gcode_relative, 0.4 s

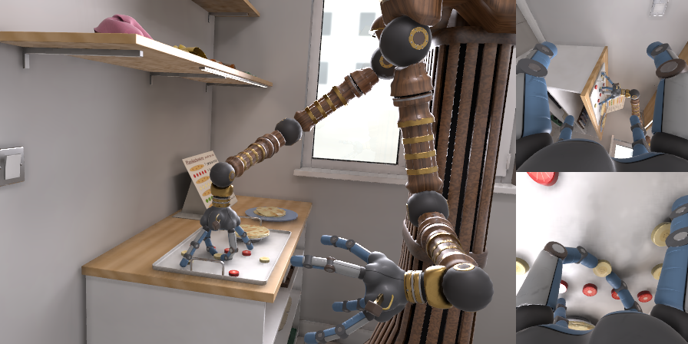R 593 125 4, 0 0 -100, 81 -58 0, 29, tips 0 -24 162, 138 0 164, 0 25 162, -138 0 164. L 239 561 142, 92 -31 -25, 39 62 67, 195, tips 0 110 179, 110 0 179, 0 -110 179, -110 0 179. Base. Camera 213 1417 512, 20 -97 -16, -98 -21 5

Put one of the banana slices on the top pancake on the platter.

T1 G91 G1 X-0.3 Y0.1 Z18.1 A0.0 B0.0 C0.0 S25.5
T1 M100 (index) -1.3 0.0 0.7
T1 M100 (ring) 1.0 0.0 0.9
